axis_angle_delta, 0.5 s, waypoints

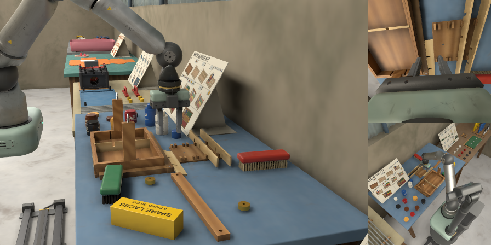R 541 -242 93, 0 0 -100, 100 0 0, 42. Base. Camera 289 -1325 441, 25 93 -28, 96 -26 0

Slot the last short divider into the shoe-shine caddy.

position: 0.0 -12.7 -4.3; rotation: 0.86 0.50 -0.07 0.2
base: 0.0 0.0 0.0
